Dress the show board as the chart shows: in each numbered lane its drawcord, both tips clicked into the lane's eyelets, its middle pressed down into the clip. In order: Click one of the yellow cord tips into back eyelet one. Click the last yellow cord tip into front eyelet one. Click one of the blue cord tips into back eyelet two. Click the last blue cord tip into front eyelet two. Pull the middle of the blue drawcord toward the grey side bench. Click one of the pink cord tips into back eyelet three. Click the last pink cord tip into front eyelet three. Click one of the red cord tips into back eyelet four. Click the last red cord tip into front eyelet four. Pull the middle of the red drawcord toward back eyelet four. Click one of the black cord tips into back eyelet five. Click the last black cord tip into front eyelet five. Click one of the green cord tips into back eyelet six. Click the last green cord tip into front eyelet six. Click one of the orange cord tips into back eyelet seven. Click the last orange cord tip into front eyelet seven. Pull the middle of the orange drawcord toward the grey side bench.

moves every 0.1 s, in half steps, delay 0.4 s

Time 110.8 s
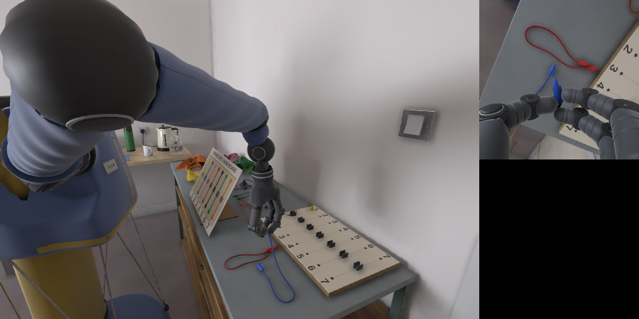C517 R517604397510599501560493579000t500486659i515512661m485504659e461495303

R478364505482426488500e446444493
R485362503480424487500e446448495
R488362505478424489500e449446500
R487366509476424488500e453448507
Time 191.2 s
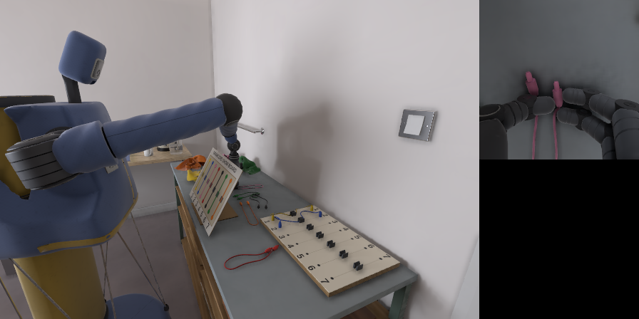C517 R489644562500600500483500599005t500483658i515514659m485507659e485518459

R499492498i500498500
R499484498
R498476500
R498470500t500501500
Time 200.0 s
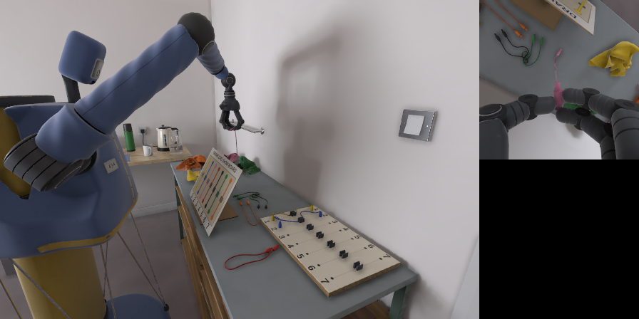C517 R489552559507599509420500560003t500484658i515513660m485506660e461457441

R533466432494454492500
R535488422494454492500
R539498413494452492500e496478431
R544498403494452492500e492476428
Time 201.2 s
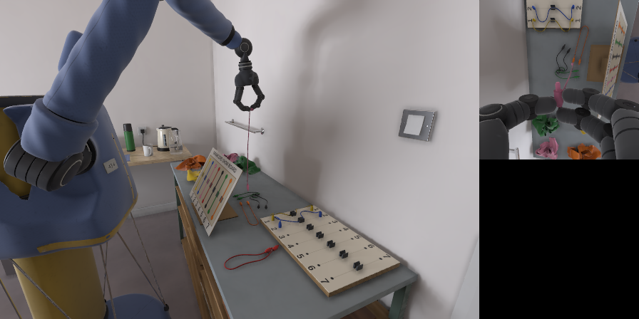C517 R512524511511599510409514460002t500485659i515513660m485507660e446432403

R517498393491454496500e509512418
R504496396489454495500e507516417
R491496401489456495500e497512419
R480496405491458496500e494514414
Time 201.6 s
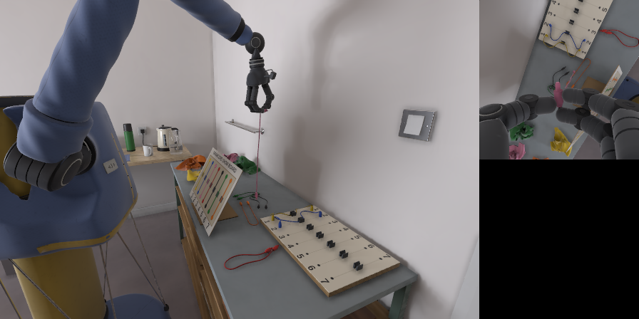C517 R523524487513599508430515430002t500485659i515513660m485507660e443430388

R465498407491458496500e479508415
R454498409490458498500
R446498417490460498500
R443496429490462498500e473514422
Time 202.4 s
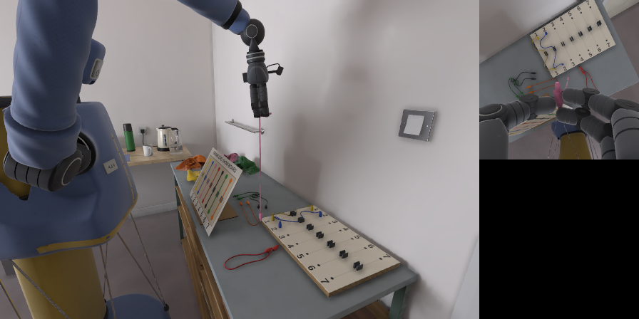C517 R517525444514599506487508401002t500485659i515513660m485507660e436433350

R454542468493472503500
R465552473493474502500m500499500
R474548481495476503500e517530465
R478534489495478503500e526536467
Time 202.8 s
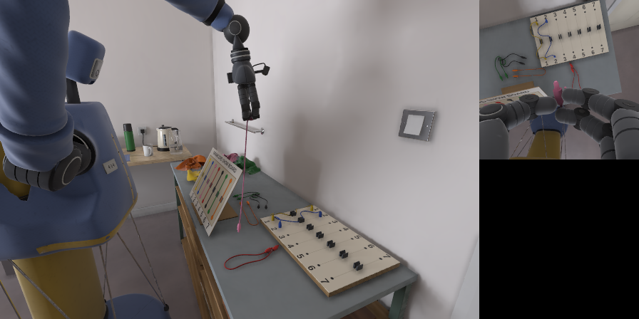C517 R505526432515599505513503401001t500485658i515513660m485505659e429435335

R487518495e522528476
R494504501500496500500e509512488
Re503504495
hold
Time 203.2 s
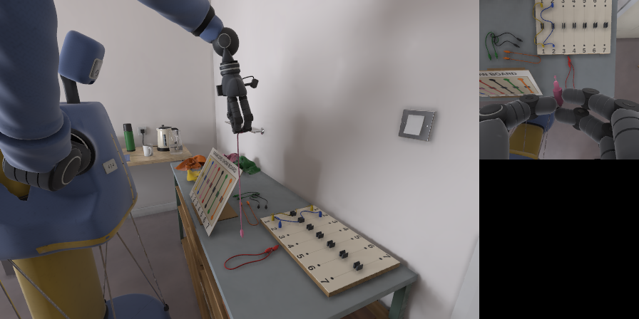C517 R498536426513599503532499405001t500485659i515513660m485504659e429440327

R498498501
hold
hold
R497498503
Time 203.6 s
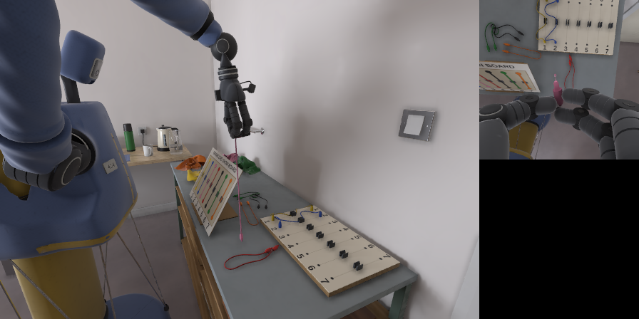C517 R496538425513599503537498407001t500485659i515513660m485504659e431443325

hold
hold
hold
hold
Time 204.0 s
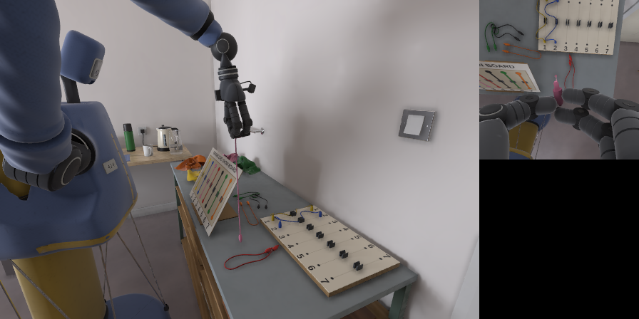C517 R496538425513599503537498407001t500485659i515513660m485504659e432443325

hold
hold
hold
hold
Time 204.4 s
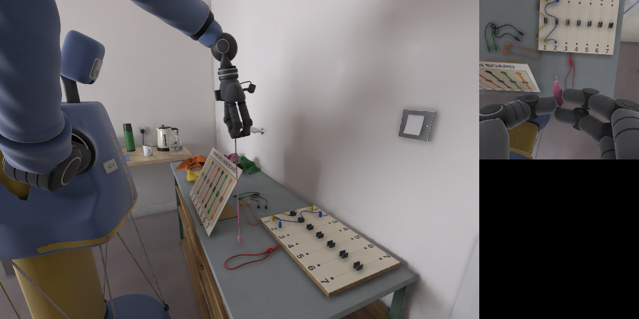C517 R496538425513599503537498407001t500485659i515513660m485504659e432443325

hold
hold
hold
hold
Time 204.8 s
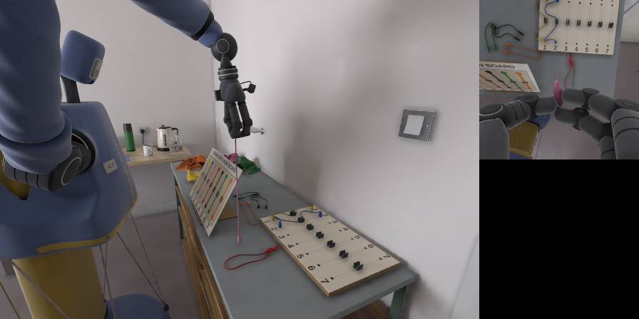C517 R496538425513599503537498407001t500485659i515513660m485504659e432443325

hold
hold
hold
hold
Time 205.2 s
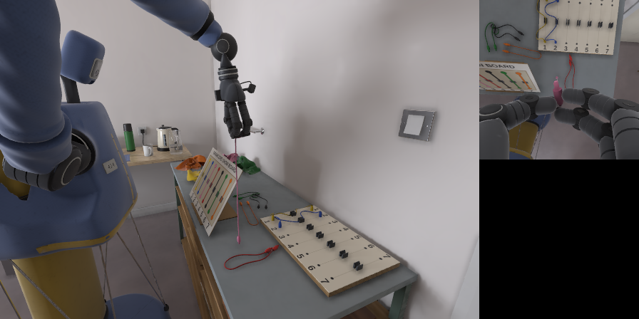C517 R496538425513599503537498407001t500485659i515513660m485504659e432443325

hold
R514500501500500498500
R534504502501500494500
R561508502502500490500
R580510503503500486500e524516502
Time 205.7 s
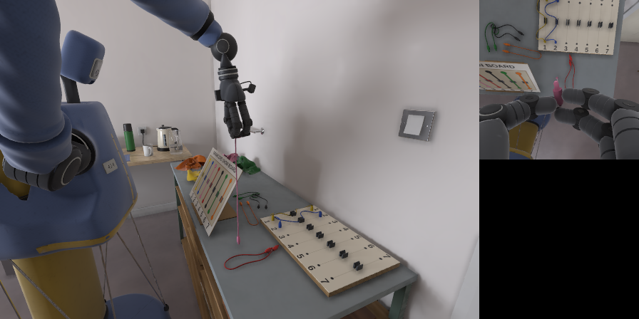C517 R496538425513599503537498407001t500485659i515513660m485504659e432443325

R594516502504500482500e530518505
R602522504504500482500e536524504
R603534508504500484500e547530509
R600548513503502488500e555534517
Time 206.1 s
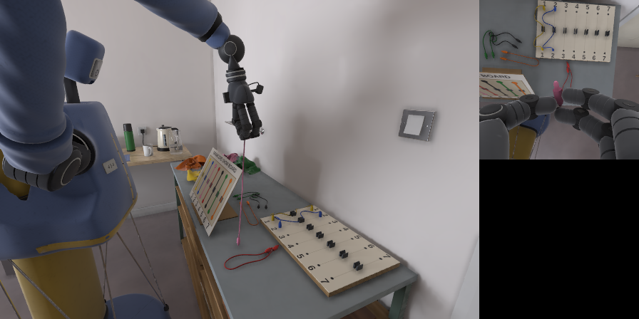C517 R506540425517598505537498407001t500485659i515513660m485504659e435444325

R591558522504500493500e564538526
R584568528e568540533
R579574531502500500500e571542538
R575576532e570546541
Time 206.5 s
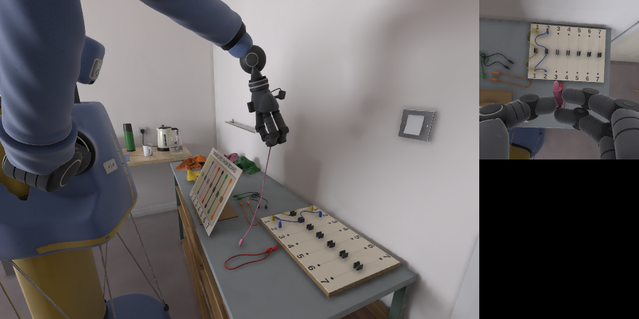C517 R528546426526596507537497407001t500485659i515513660m485504659e442448328

R571572531502498500500e564546540
R563564527502498500500e557546536
R548548522502500500500e553552521
R533536516502500500500e548558505
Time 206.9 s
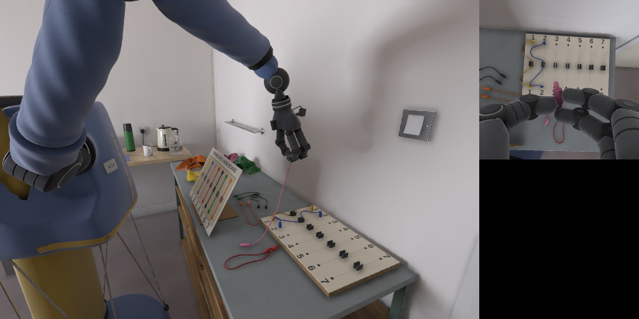C517 R546561432526596508537498407001t500485659i515513660m485504659e456455337

R517518508e530540497
hold
hold
hold
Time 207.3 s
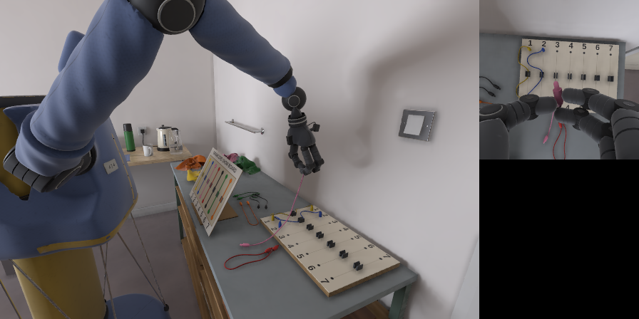C517 R558574437524597509538500407001t500485659i515513660m485504659e468464345

hold
R500498502
hold
hold
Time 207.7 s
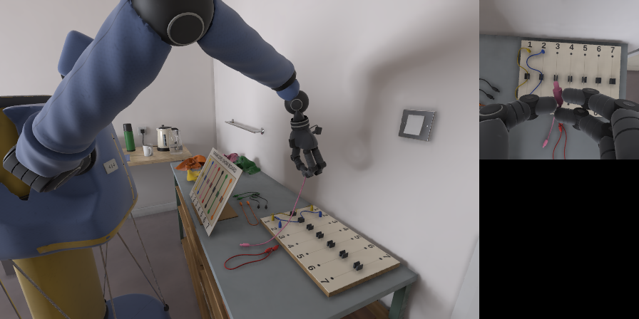C517 R560576437524597510538500407001t500485659i515513660m485504659e471468345

hold
hold
hold
hold
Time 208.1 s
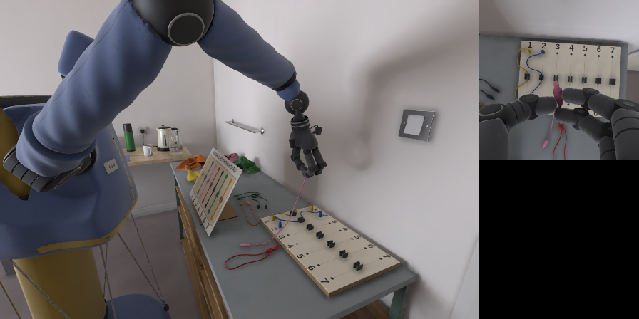C517 R560576437524597510538500407001t500485659i515513660m485504659e471468345

hold
hold
hold
R518506510501500496500
R540516520502500492500
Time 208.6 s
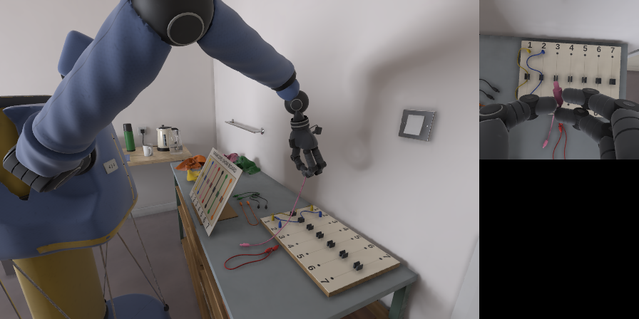C517 R560576437524597510538500407001t500485659i515513660m485504659e471468345

R563528529504500491500
R576534535505500487500
R583536538506500485500
R585536539506500483500
R583536538506500483500
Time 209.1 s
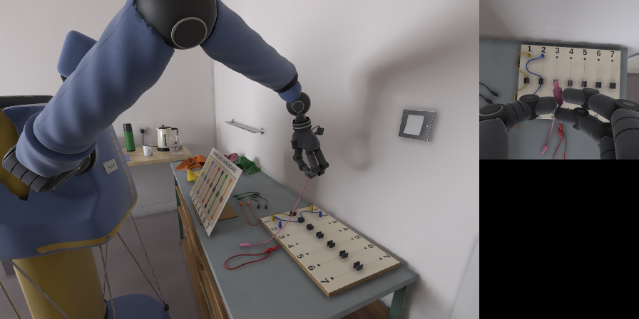C517 R564577439526596511538500407001t500485659i515513660m485504659e473470347

R580536535506500483500e536544537
R571538531506500485500
R558540526505500489500
R539554518504500493500
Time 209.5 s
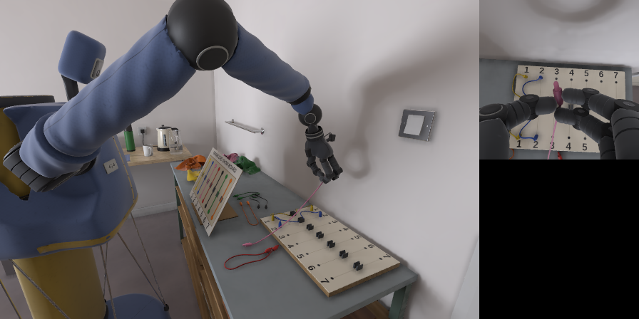C517 R582585447534593514538500407001t500485659i515513660m485504659e481478354

R524562512501500494500
R511568505
R501564502
R498552501
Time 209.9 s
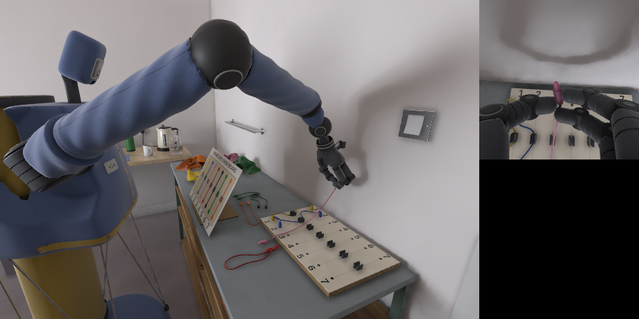C517 R597594454542589517538500408001t500485659i515513660m485504659e488486362

R496538501500500500500
R496518501
hold
hold
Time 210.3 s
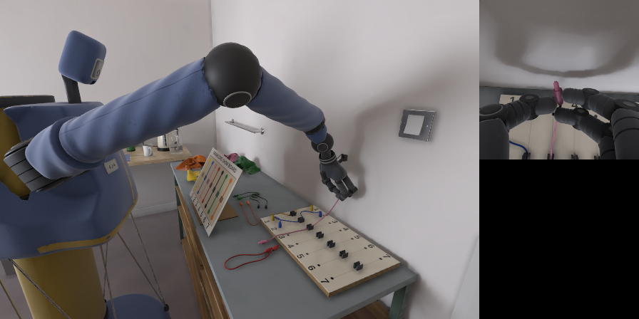C517 R601608455543588518538500408001t500485659i515513660m485504659e492495363

hold
hold
hold
R495500505501508502500
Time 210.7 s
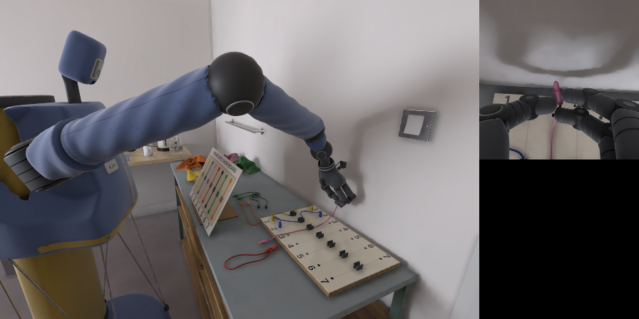C517 R601613455543588518538500408001t500485659i515513660m485504659e493498363

R489504512504514507500
R481508518508524510500
R476510521511532513500
R474514525517538516500
R471516528521544517500
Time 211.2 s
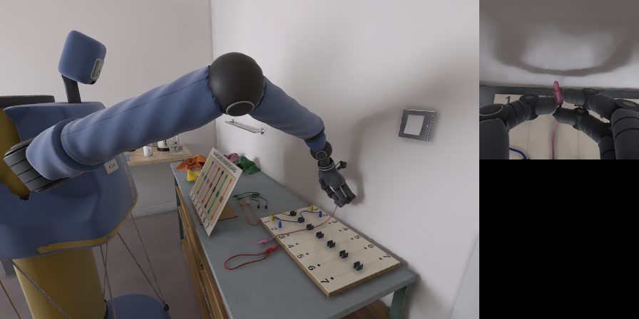C517 R600614456543589517535501406001t500485659i515513660m485504659e494498364

R468518529523548516500
R466516529523550514500e510538494
R472516524525552516500e510538494
R479512520524552520500
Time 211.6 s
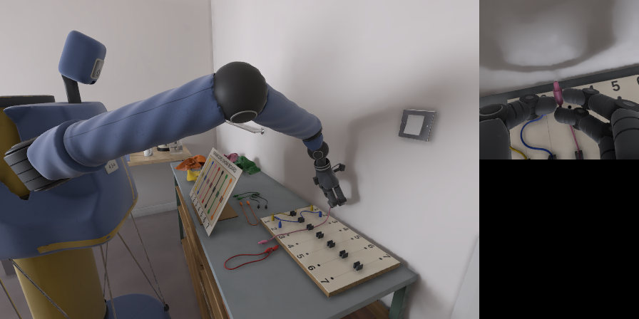C517 R595617460537591517511514402001t500485659i515513660m485504659e495502366

R487510513524552522500
R490508508525554524500
R492506506527554523500
R493506504528554521500
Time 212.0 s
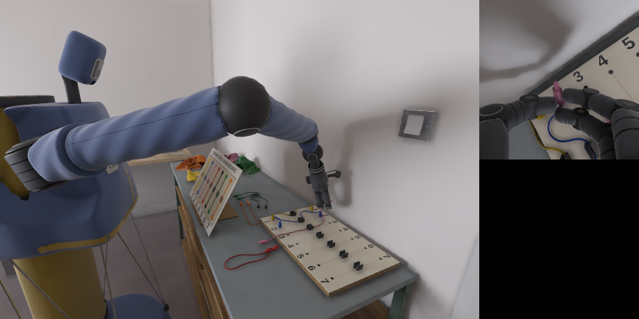C517 R589621465533592520472530409001t500485659i515513660m485504659e497509364

R488508505531554518500
R490508506532554514500
R496508501531552516500
R501510496532548520500
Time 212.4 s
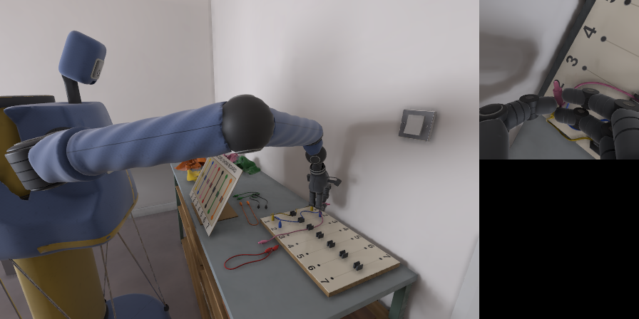C517 R587623467526593525434536434001t500485659i515513660m485504659e499518361

R509510490534542522500
R516510485533536524500
R516510483534530522500e488560456
R516512485534528520500e485562457
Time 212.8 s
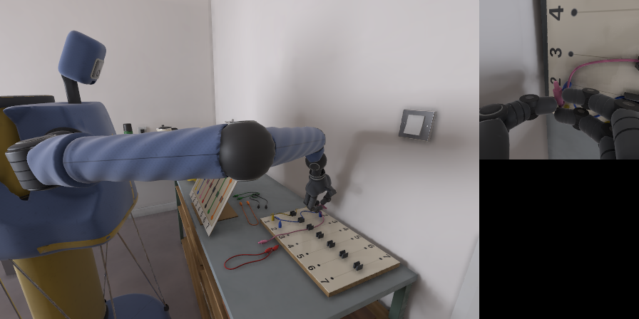C517 R586625468526590536411537473001t500485659i515513660m485504659e498529352

R514512485533526516500e482566455
R511506488530520511500e483562459
R509504490523514506500e482550465
R503506495516510504500e485538476
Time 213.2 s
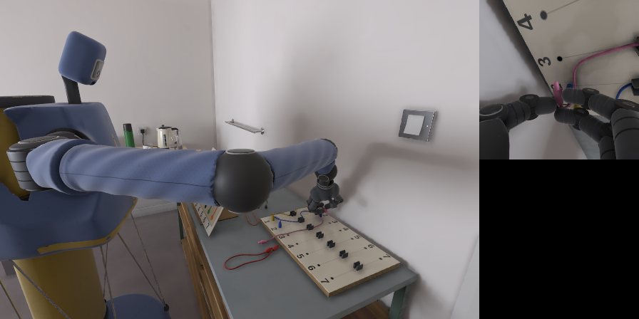C517 R590628465522584550403523505000t500486659i515513660m485504659e496541343

R500502498508506500500
hold
R498496501
hold
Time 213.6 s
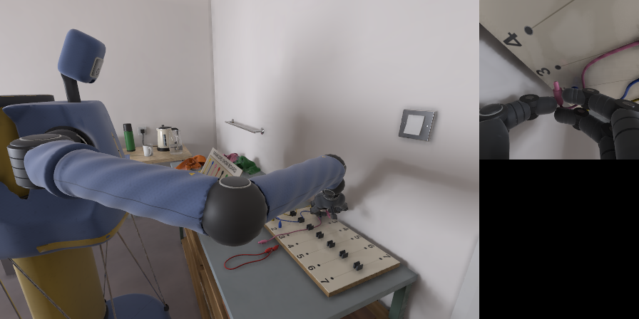C517 R592630463524575562403512522000t500486659i515513660m485504659e493552335

R498498500502500500500
R498500501505498503500
R496500501507494504500
R496500501509492504500
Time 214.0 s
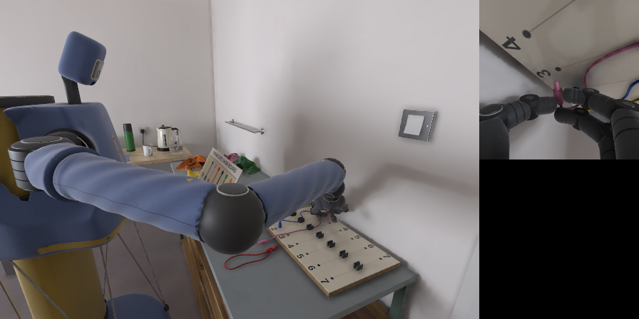C517 R593630463525573563404512524000t500486659i515513660m485504659e492554332

R496500499509494504500
R497500497509494506500
R496500499511492507500
R498502501511492505500
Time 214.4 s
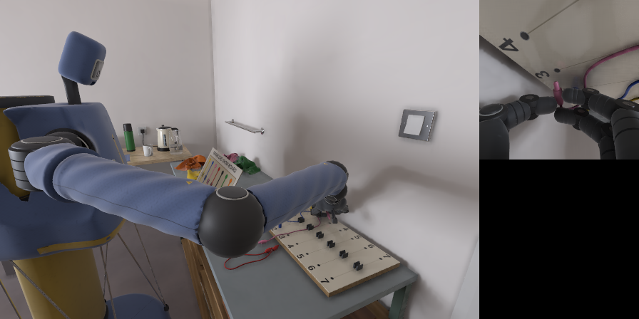C517 R592630463521571567403509522000t500486659i515513660m485504659e491555332

R498504500509494504500
R497504497507494504500
R499504494505496503500
R499506494
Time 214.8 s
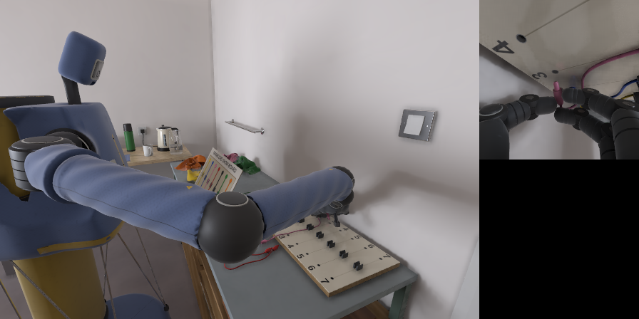C517 R592631462515567573402503517000t500486659i515513660m485504659e491558332

R499506494
R499504496
hold
hold
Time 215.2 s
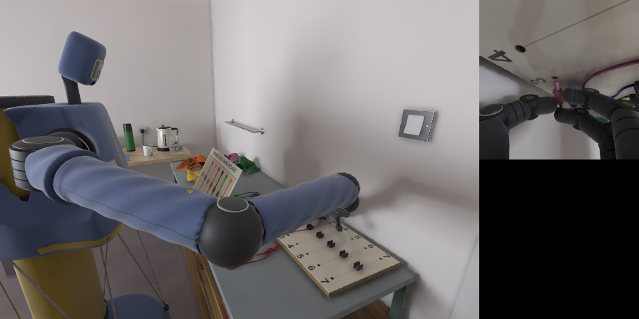C517 R592633461510564576401500514000t500486659i515513660m485504659e491560332

hold
hold
hold
hold
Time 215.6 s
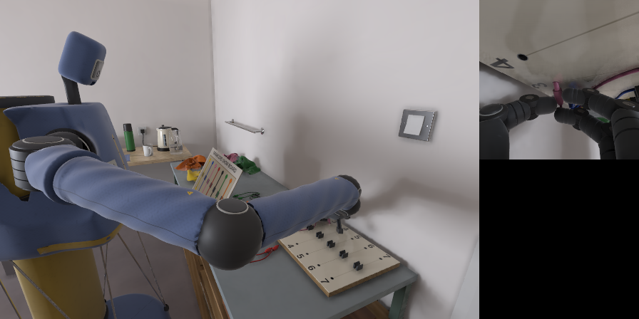C517 R592634460510564576401500514000t500486659i515513660m485504659e491561332

hold
hold
R499496496
R498496491
